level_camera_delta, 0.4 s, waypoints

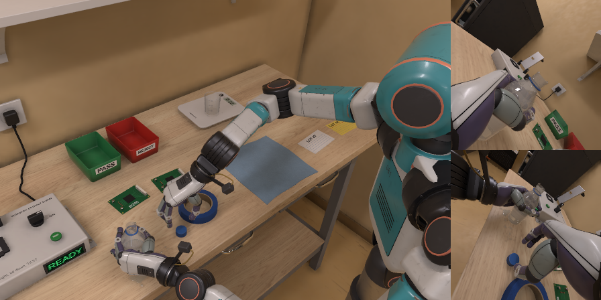R -70 805 706, 0 100 0, -94 0 -34, 46, tips 15 17 122, 24 78 123, 6 79 123, -8 31 78, -18 32 70. L -192 780 638, -40 2 92, 92 0 40, 11, tips 16 -30 119, 20 -63 122, 5 -49 120, -13 -56 119, -28 -89 104. Camera 866, 4 63 78, 100 -6 0

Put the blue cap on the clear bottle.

R501528502499499501501t500500500m500499500r500500500l501500500 L500500501500500500489t502478493i500511498m499503499r500502499l500502501
